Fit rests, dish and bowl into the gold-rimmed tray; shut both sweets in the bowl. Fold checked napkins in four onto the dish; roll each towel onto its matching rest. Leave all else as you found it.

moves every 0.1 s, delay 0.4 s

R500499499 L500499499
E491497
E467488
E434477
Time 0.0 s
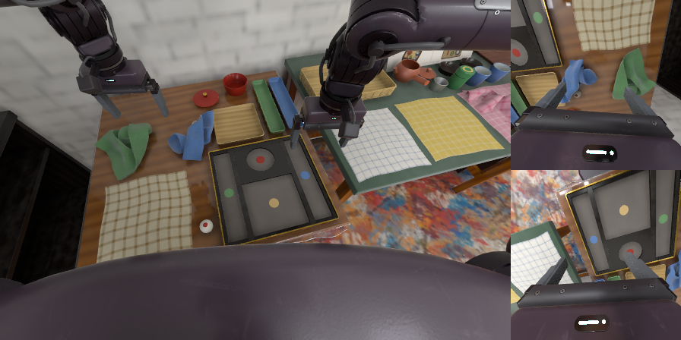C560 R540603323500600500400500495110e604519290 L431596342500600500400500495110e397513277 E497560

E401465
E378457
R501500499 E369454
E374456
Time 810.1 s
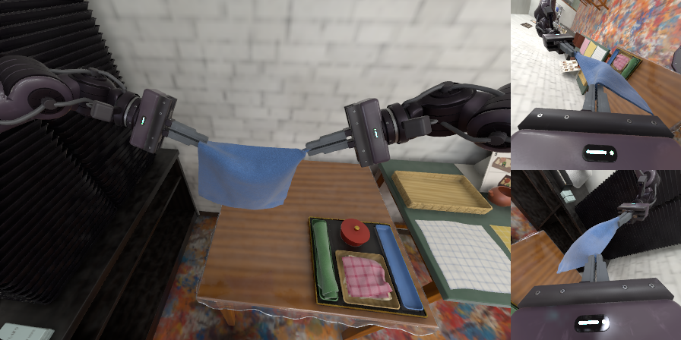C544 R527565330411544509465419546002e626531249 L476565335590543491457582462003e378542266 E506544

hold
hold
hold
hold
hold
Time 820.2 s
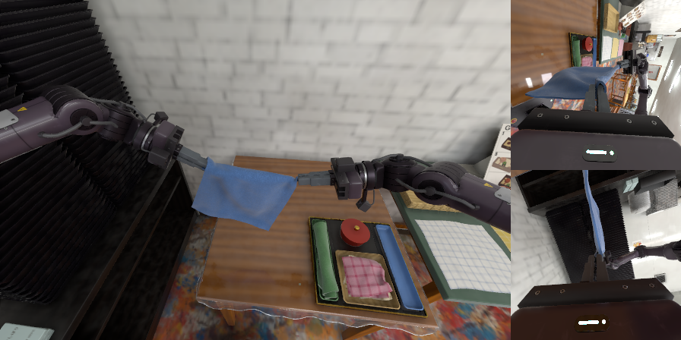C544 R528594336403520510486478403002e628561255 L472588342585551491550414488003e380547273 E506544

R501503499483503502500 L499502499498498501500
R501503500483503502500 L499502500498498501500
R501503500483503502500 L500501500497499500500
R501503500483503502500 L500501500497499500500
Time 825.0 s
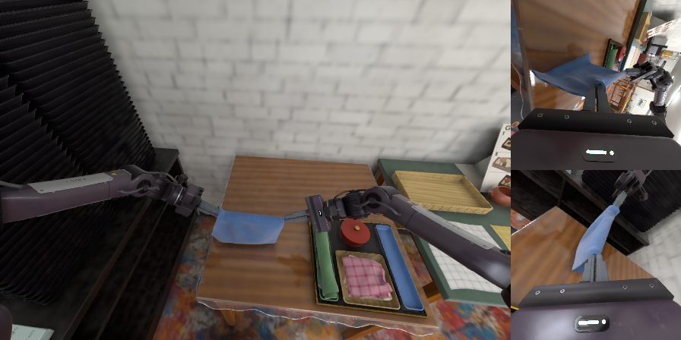C544 R527651342413548509478445580002e613589267 L471650347584554492555416506003e391565289 E506544

R497525475487508497500e478534475 L497525475
R497525474487508498500e476533474 L497524474499499501500
R497523473488508498500e474531471 L497523472
R497522470489507499500e474527470 L497522470
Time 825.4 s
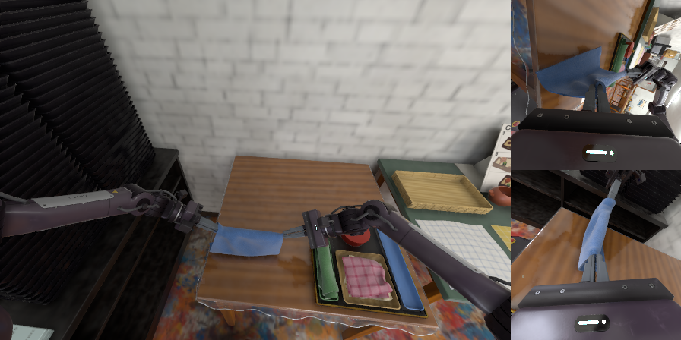C544 R525662333416553509486462591002e609601259 L469661338584554491555417507003e390569286 E506544

R497520469490507500500e473523469 L496520469499499500500
R497519469490508500500e470521468 L497519469498499500500
R497517470489508500500e467518470 L497517470
R498513475491506500500e470513477 L497512475499499500500
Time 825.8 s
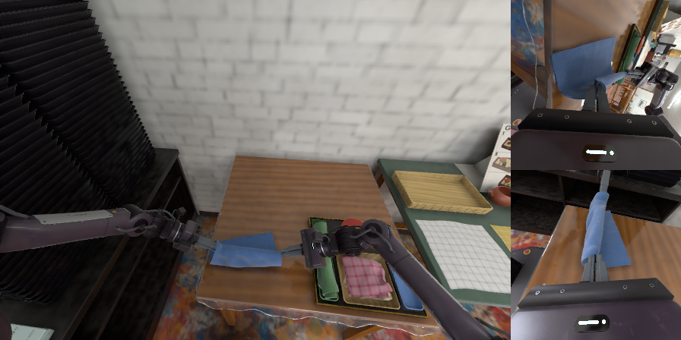C544 R524673322419557508497481598002e599616246 L468673327583555492555417508003e389574283 E506544

R498507483494504500500e477508486 L498507483499499500500
R499503491496502500500e488504494 L500503491
hold
hold
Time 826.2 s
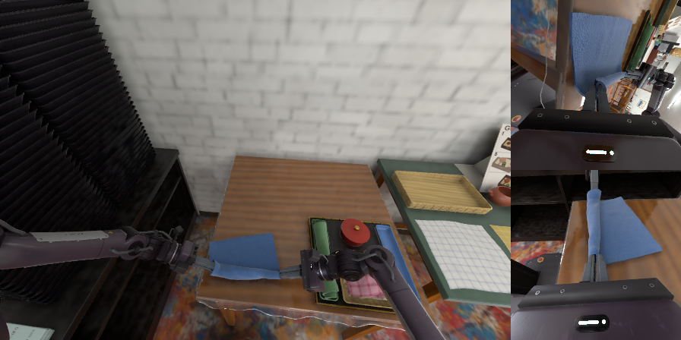C544 R523681309419559508508497600002e586625231 L467681314583554491555417510003e387577280 E506544

hold
L500499499
hold
hold
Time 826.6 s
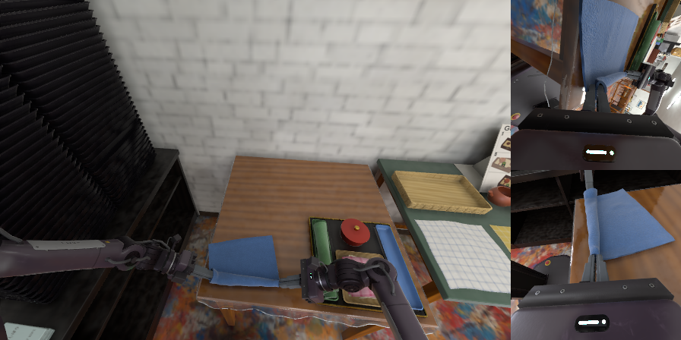C544 R522684304420559508512503599002e580628227 L466684310584554491555417511003e387578279 E506544

hold
E498508
E494529
E490552
E488563
E490552
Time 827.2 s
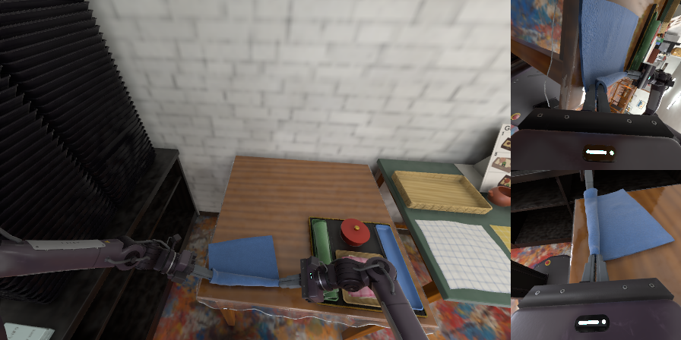C544 R522684304420559508512503599002e580628227 L466683310584554491555417511003e387578278 E506544

hold
hold
hold
hold
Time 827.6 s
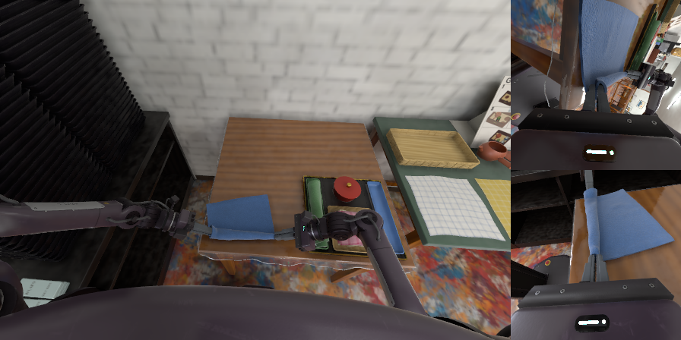C556 R519680307420559504508503600002e580624233 L463679311584554495554417513003e385574276 E504556

hold
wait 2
R501501499 L500500499
R500503499e504499502 L500501499
R500504500e506498502 L501502499
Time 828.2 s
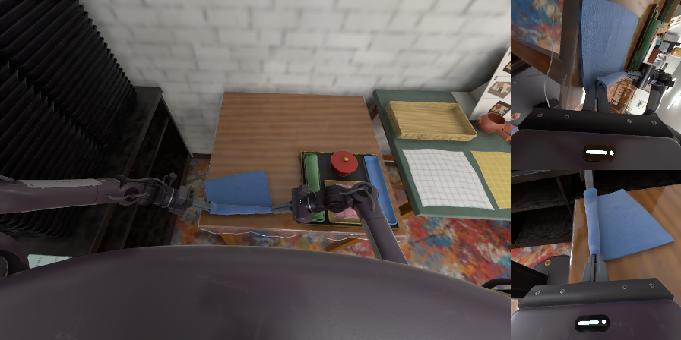C560 R518678308419559503506503600002e580622235 L462678311584554496554417514003e384572276 E503560

R500505500e505498502 L501502499
R500504499500501501500e502499502 L500502499
R500503499 L500501499
R500501499500500500500
R500500499
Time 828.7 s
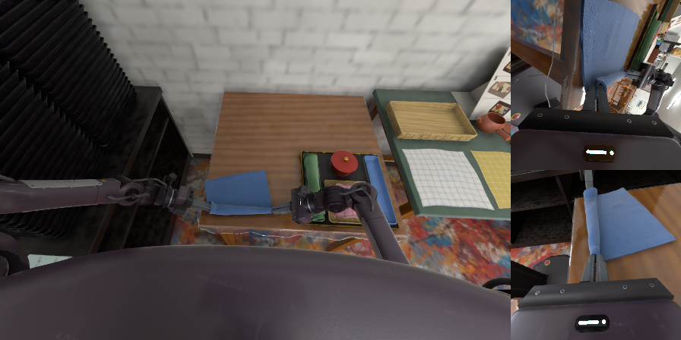C560 R518679309420559503506503600002e582622235 L462679311584554496554417514003e384573276 E503560

hold
hold
R501499499500500500511
hold
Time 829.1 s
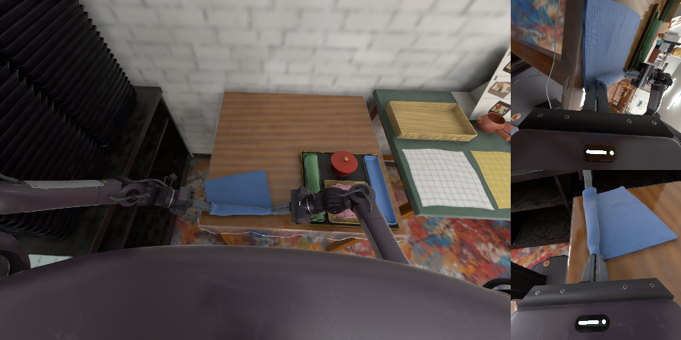C560 R518681309419559504507503600002e582622236 L462680311584554496554417514003e385573276 E503560

hold
hold
hold
hold
hold
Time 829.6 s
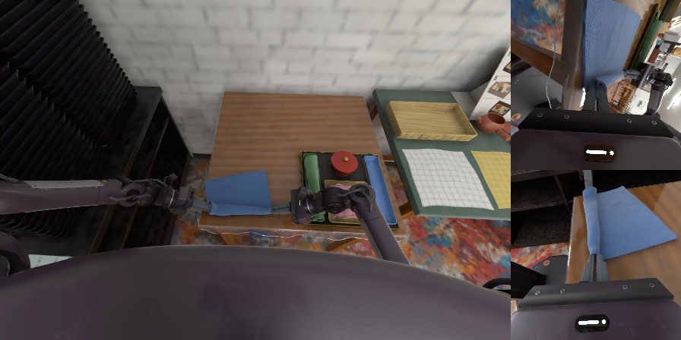C560 R518681309419559504507503600010e582622236 L462680311584554496554417514003e385573276 E503560

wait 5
R503499499
R507498499e508497501
R510496499e508497500
R511493499e502499499
R511491498e495502498
R508490499e491504498
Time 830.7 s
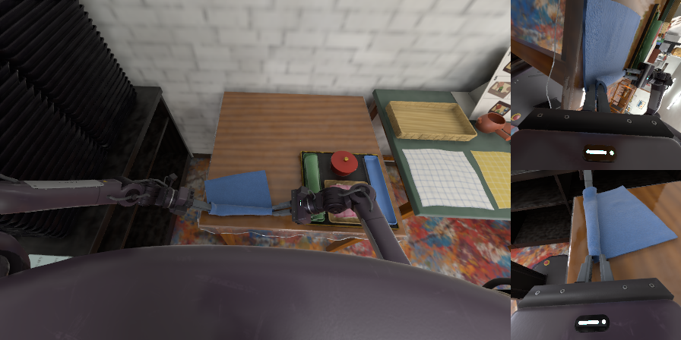C560 R519681309419559504507503600013e582622236 L462680311584554496554417514003e385573276 E503560

R504493499e493503500
R502497499501500500500
hold
hold
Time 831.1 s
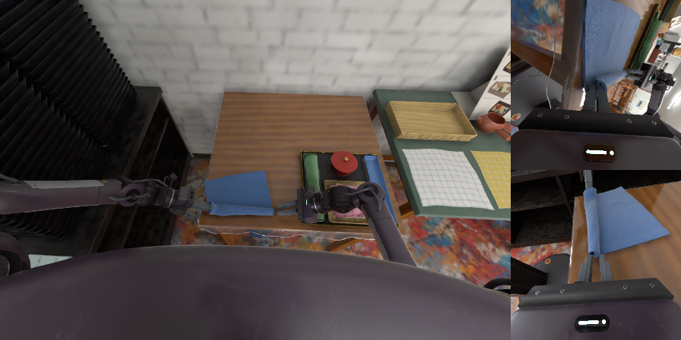C560 R523678308419559504507503600013e583621235 L462679311584554496554417514003e385573276 E503560

R500497499503498499529
R500493499506495498500e509497502
R499489499508493497500e516494502
R499486500510492496500e518492503
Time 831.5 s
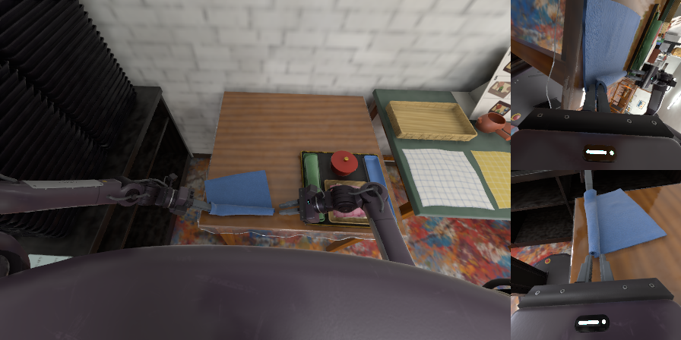C560 R524677308419559504507502600013e582622234 L462679311584554496554417514003e385573276 E503560

R499485500511491496500e519492503
R499485499511491495500e520491504
R499485499511491495500e520490506
R499486499511490496500e519489508
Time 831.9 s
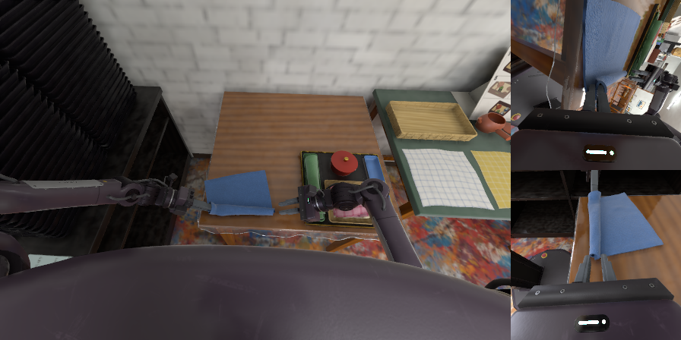C560 R523673308421561504499493600026e585621234 L462679311584554496554417514003e385573276 E503560

R499486499511490496500e518489509
R499486499510491496500e517489510
R499489499508493497500e514491509
R499492499508492498500e510493508
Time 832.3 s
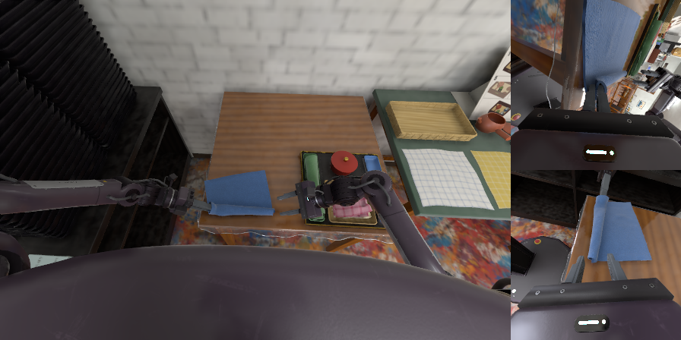C560 R523667308426567504484476596042e594617235 L462679311584554496554417514003e385573276 E503560

R500495499516484498500e508493507
R500498499526474498500
R500500499531469499500
R501500499532468499500
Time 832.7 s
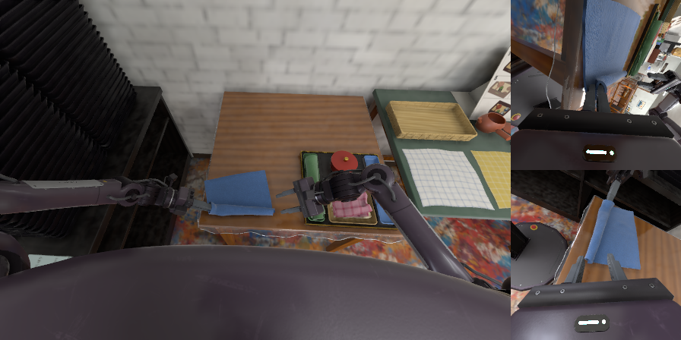C560 R522662308429570504470465589042e601612238 L462679311584554496554417514003e384573276 E503560

R501499500532468498500
R501499499531469498500
R500499499531469499500
R500499499532468499500
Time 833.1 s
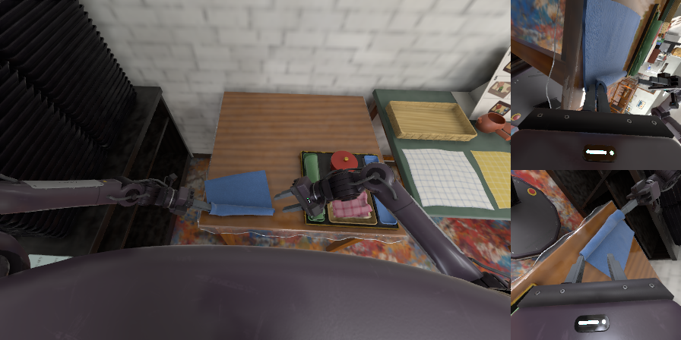C560 R522661308429570504441438551042e605609240 L462679311584554496554417514003e385573276 E503560

R500500499532468498500e502497503
R501500499532468498500
R501499499532468498500
R501499500532469499500
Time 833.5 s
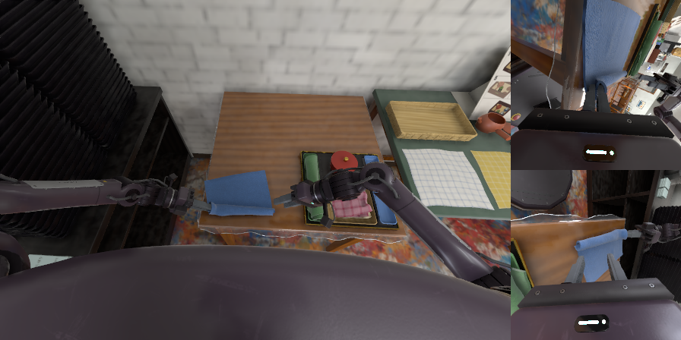C560 R522661308429570504430430486042e609606242 L462679311584554496554417514003e385573276 E503560

R500500499532469499500
R500500499532468498500
R500499499532468498500
R501499499532468498500
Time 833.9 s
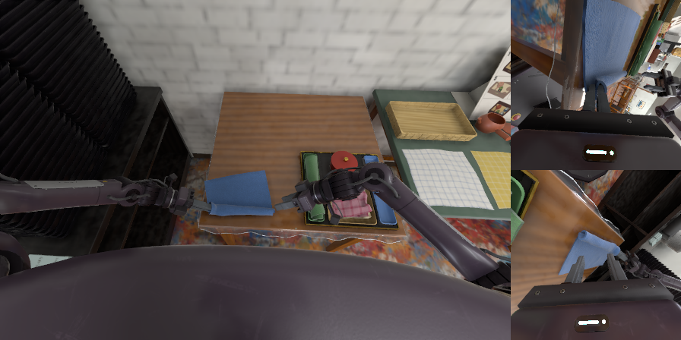C560 R522661308429571503451454426042e611603244 L462680311584554496554417514003e385573276 E503560

R501499499532469498500
R501500499532469499500
R500500499532468499500
R500499499532468498500
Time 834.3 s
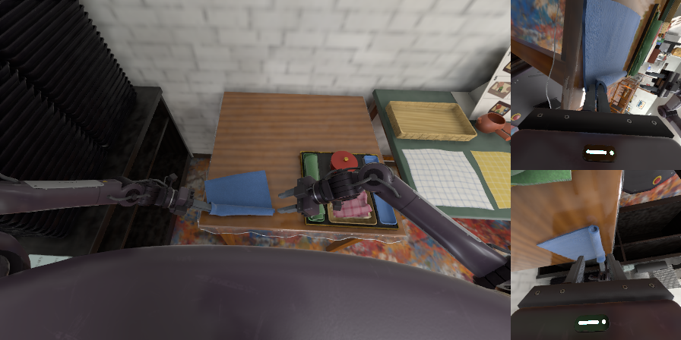C560 R522661308429571503494499400042e613600246 L462680311584554496554417514003e385573276 E503560

R500499500532469498500
R500500499531468498500
R500499499531468498500
R501499499532469499500
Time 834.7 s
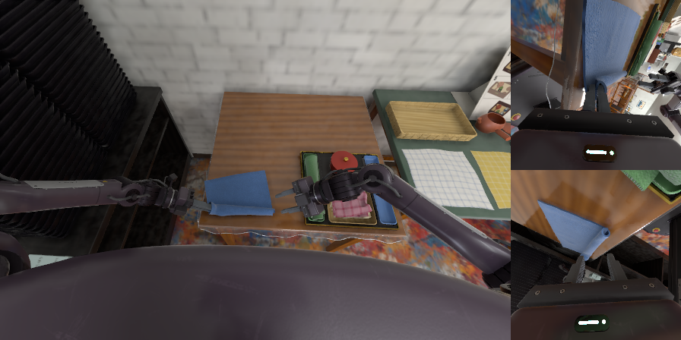C560 R522661308429570504540545420042e616597248 L462680311584554496554417514003e385573276 E503560

R501499499532469499500
R500499499532468498500
R500500499532468498500
R501500499532468499500
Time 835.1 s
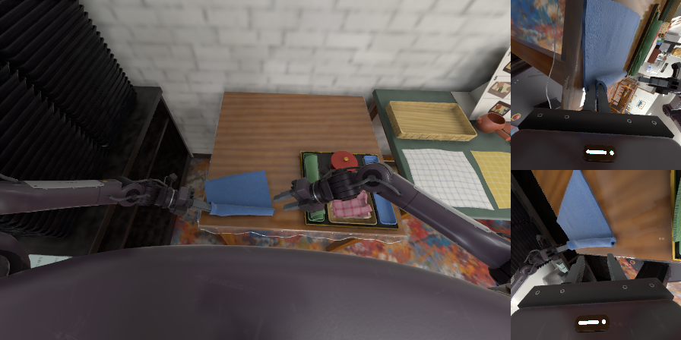C560 R522661308429571503568569476042e617594250 L462680311584554496554417514003e385573276 E503560

R501500499532468499500
R500500499530471499500
R500502499521479500500
R499505500512488502500
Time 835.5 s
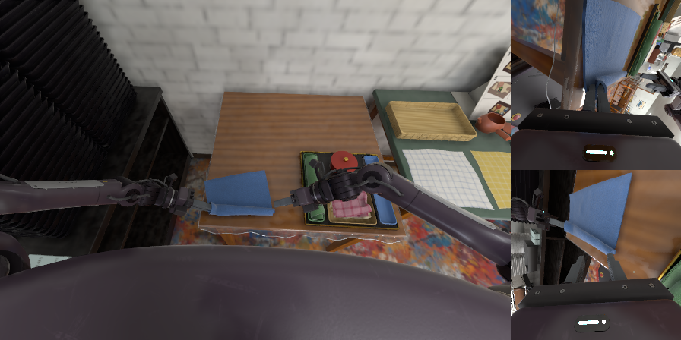C560 R522661308429571504565563543042e619591252 L462680311584554496554417514003e385573276 E503560

R498510499510492505500
R498512499511491506500
R499513499512490506500
R498513499512490506500
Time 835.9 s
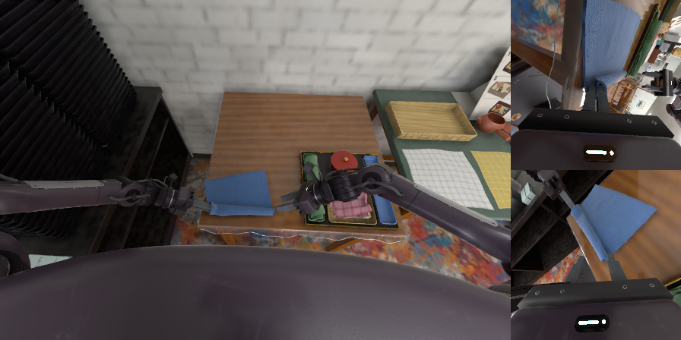C560 R522662308428570504541538583042e620589253 L462680311584554496554417514003e385573276 E503560

R498513499513490506500
R498513499513491506500
R498513500513492506500
R498513499513492506500
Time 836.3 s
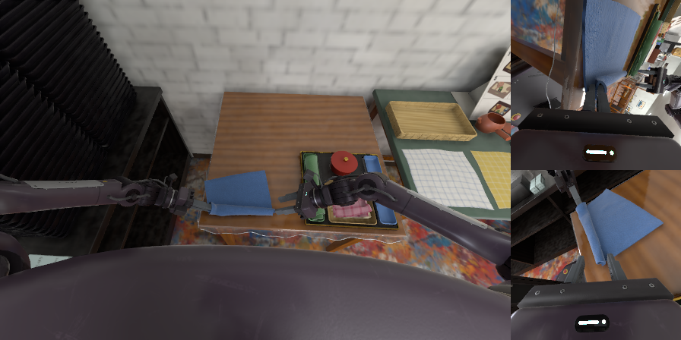C560 R521668308422562504526526593042e618591253 L462680311584554496554417514003e385573276 E503560

R499510499511493505500
R499506499508496503500
R500502500504498502500
hold
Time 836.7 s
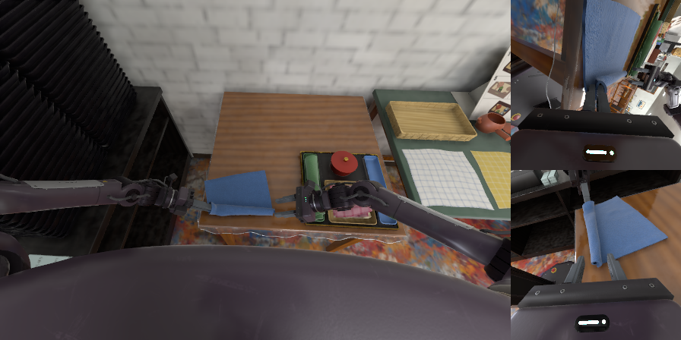C560 R520674308416554504511509599042e616594253 L462680311584554496554417514003e385573276 E503560

hold
hold
R498501499
R495504498
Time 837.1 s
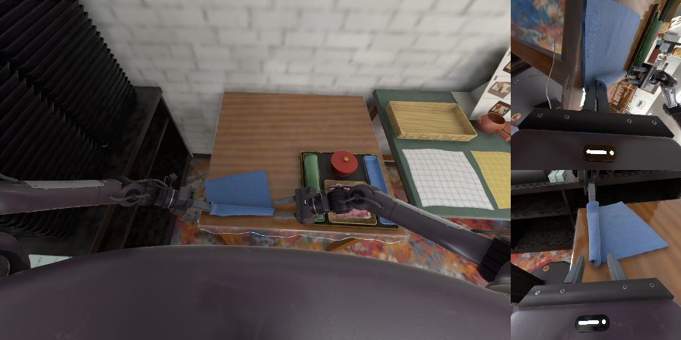C560 R519676308413549504505499600042e615596254 L462680311584554496554417514003e385573276 E503560

R493506498
R492507498
R491507499
R490506499
R493504499
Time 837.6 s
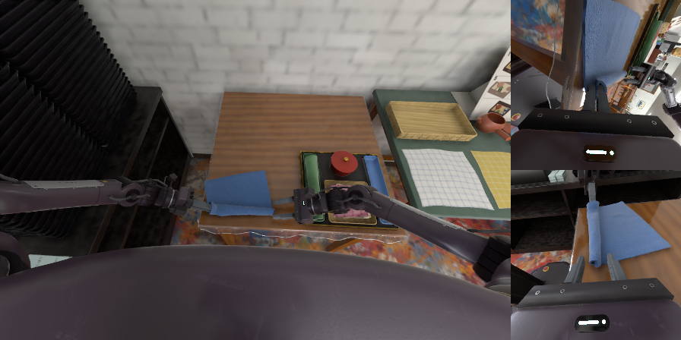C560 R518678308413549504505500600042e614597255 L462680311584554496554417514003e385573276 E503560

R495503499
hold
hold
hold
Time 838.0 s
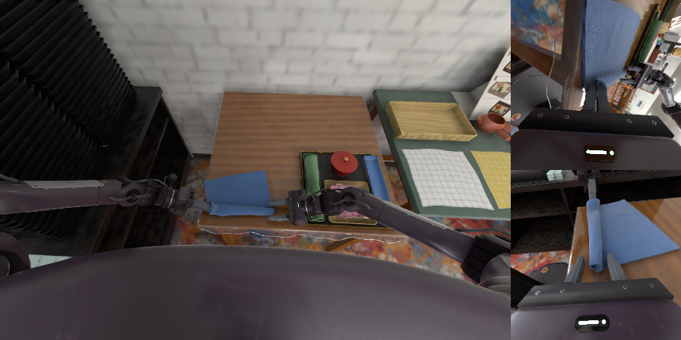C560 R514681308413549504505499600042e611599256 L462680311584554496554417514003e385573276 E503560

R500499499500500500497
hold
hold
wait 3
R501500500500500500497
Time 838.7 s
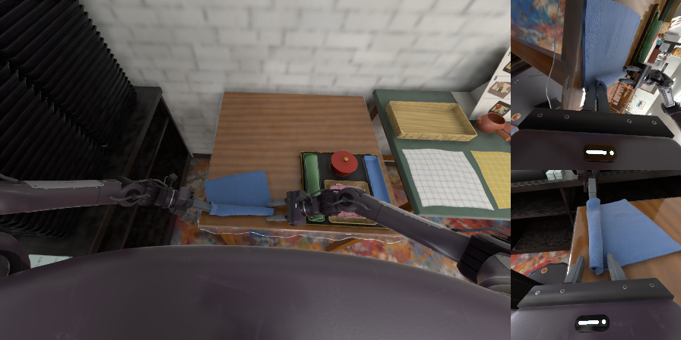C560 R513681308413550504505500600042e610600256 L462680311584554496554417514003e385573276 E503560

hold
R500499499500500500497
hold
R501500499500500500497
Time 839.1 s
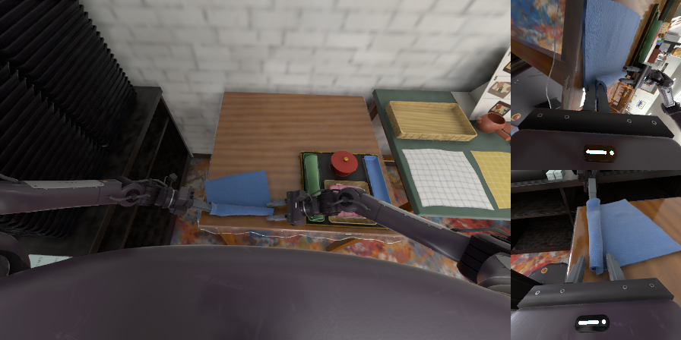C560 R513681308413550504505500600036e610600256 L462680311584554496554417514003e385573276 E503560

R501500499
R500499499500500500497
hold
R500500499500500500497
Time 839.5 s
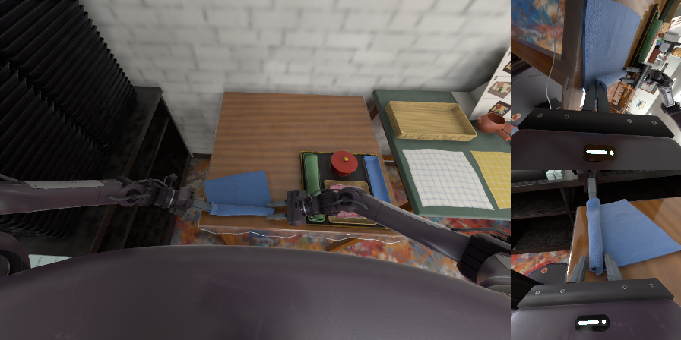C560 R513681308413550504505500600030e610600256 L462680311584554496554417514003e385573276 E503560

hold
R501499499501500500497
hold
R500499499500500500497
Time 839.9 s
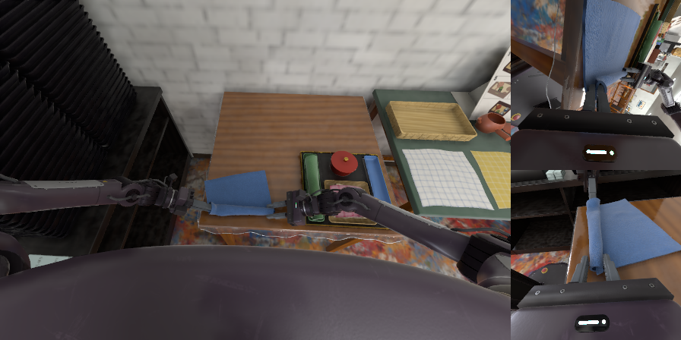C560 R513681308413550504505500600024e610600256 L462680311584554496554417514003e385573276 E503560

hold
R500500500500500500497
hold
R501499499500500500497
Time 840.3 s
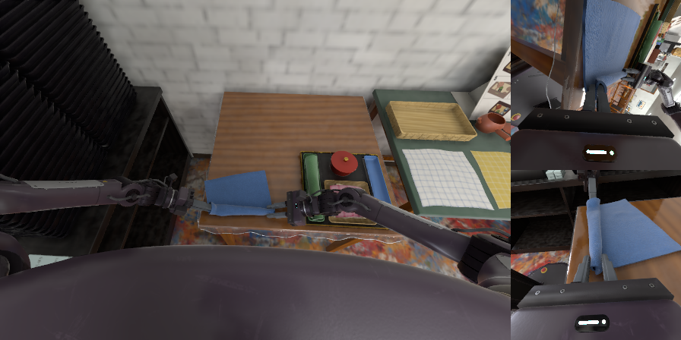C560 R513681308413550504505499600018e610600256 L462680311584554496554417514003e385573276 E503560

hold
R501500499500500500497
R500500499
R500500499500500500497
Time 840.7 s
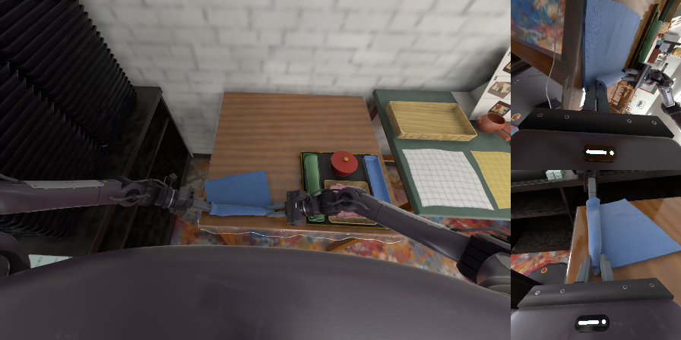C560 R513681308413550504505500600013e610600256 L462680311584554496554417514003e385573276 E503560

hold
hold
hold
hold
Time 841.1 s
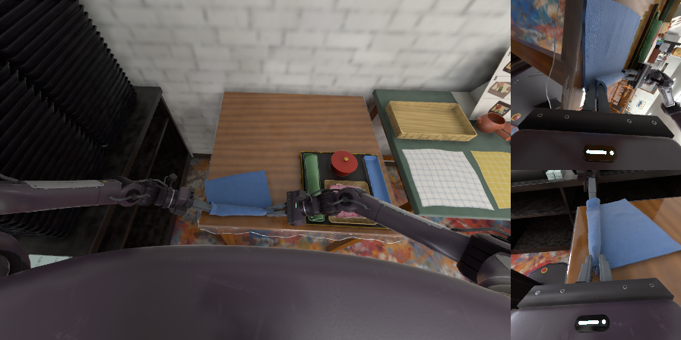C560 R513681308413550504505500600010e610600256 L462680311584554496554417514003e385573276 E503560

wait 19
R501492502 L500492502
R501484504498500501500 L500484504
R501477507496501502500 L500477507
R501474509493502502500 L501473508
R502475509488502502500 L501473508
R502478509485503502500 L501477508
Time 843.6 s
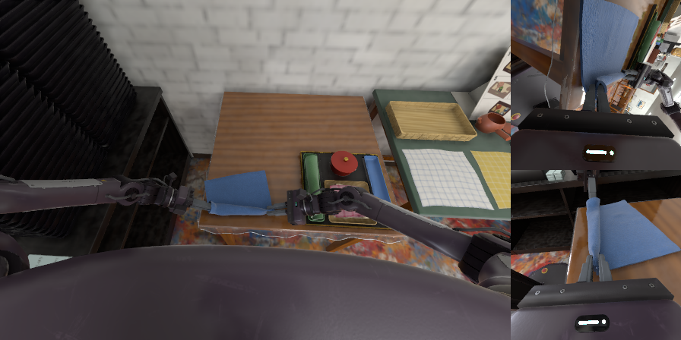C560 R513679309413550504505500600010e610600256 L462677312584554496554417514003e384573276 E503560

R502480508483503502500 L501479509
R502481508483503502500 L502479509
R501482508483503501500 L502479508
R501483507483502501497 L501481508
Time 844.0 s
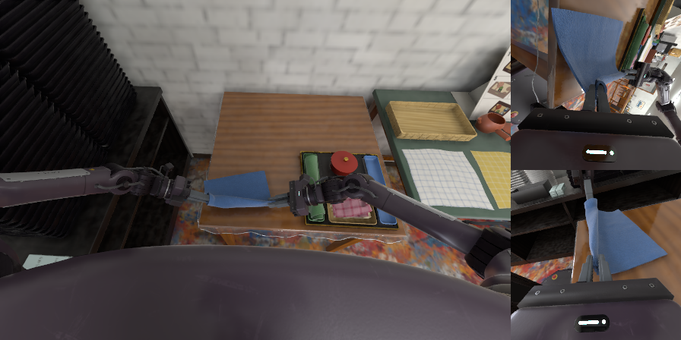C560 R513669313412547500508515599010e612597258 L462667315584554496554417514003e381567274 E503560

R501484507484503502500 L501483508
R502487506484503502500 L502485506
R501488506483503502500 L502486505
R501487507483503502500 L501487505
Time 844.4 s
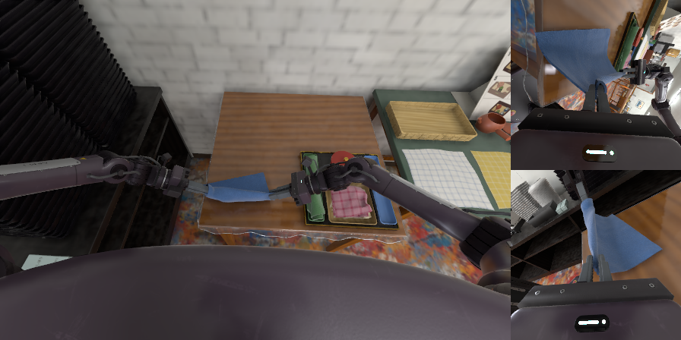C560 R514661316411544492512540591010e611596262 L462658319584554496554417514003e380563272 E503560

R501487506483502502500 L501487506
R501488506483502501497 L501487505
R502488506483503501500 L501484506
R501488505483503501500 L502482507
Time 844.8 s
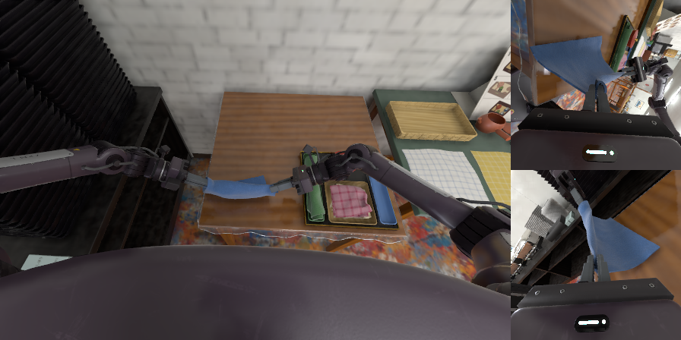C560 R514655320409539485514562577006e609595267 L463651322584554496554417514003e379561271 E503560

R501489503483503501500 L502484506
R501489503483503502500 L501488504
R502490503483503502506 L501491502
R501490503483502502500 L501493502
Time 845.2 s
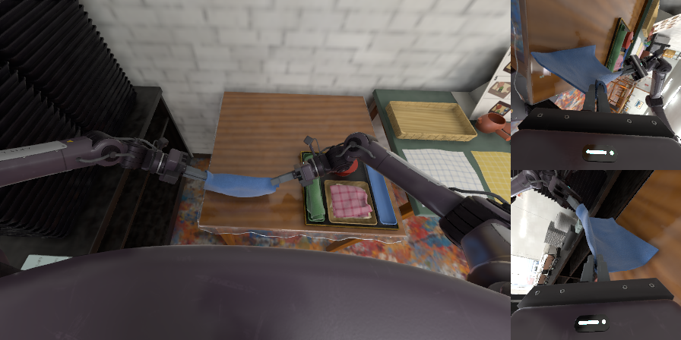C560 R515650323408532480516580558005e605595272 L463645325584554496554417514003e378559270 E503560

R501490503483502501500e495494512 L501493501
R501490503483502501500e497492511 L501492502e501496503
R501490502483502501506e497493510 L502486504
R501490502483503501500e497494508 L502481506
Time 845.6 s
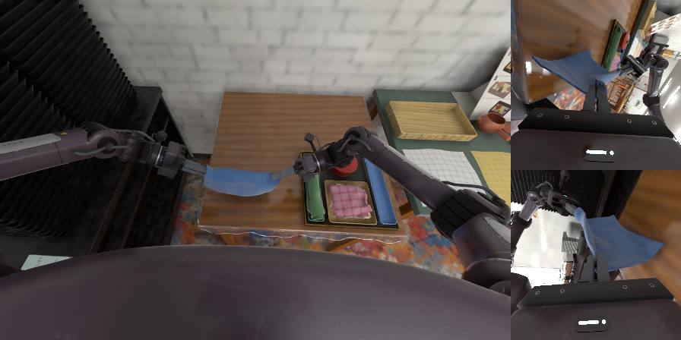C560 R515645325406523476515594531005e601595276 L464640328584554496554417514003e378557270 E503560

R502491502483503501500e497496506 L501485505
R501492501483503501500e496499504 L501491502
R501492502483503501500e497500503 L501495501
R501492502483503501500e497499503 L501495501
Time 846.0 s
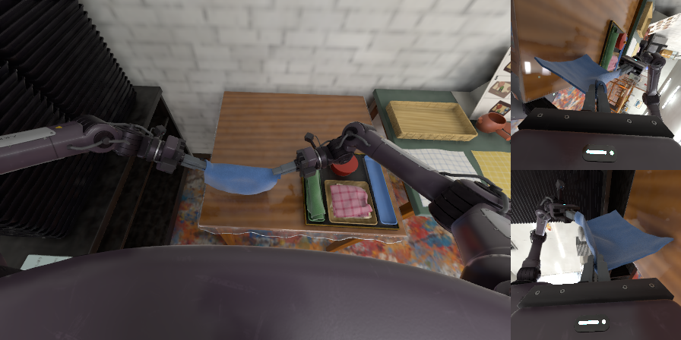C560 R515641326405517474515599508005e601592279 L464635329584554496554417514003e378556270 E503560

R502492502483502501500e496499504 L501496500
R501492501483502501500e496500503 L501495500
R501493501483502501500e497500501 L502492502499499500500
R501494500483503501500e499503499 L502488503498499500500
